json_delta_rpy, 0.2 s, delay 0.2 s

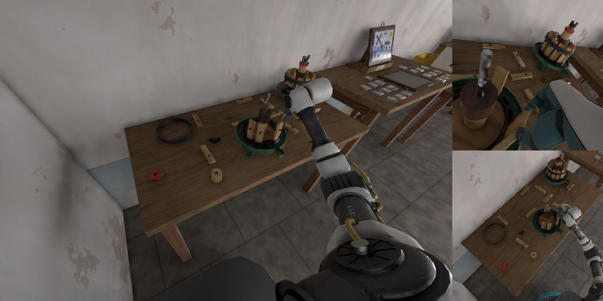R 550 -568 189, 17 12 -98, 73 -68 4, 16, tips 15 25 124, 15 67 125, 7 45 63, -11 43 56, -22 42 51. Base. Head -26 43. Camera 96 -42 632, 61 -32 -72, -44 -90 2

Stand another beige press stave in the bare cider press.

{"arm": {"position": {"x": 0.0, "y": -0.1, "z": -0.6}, "grip": 0.00}}
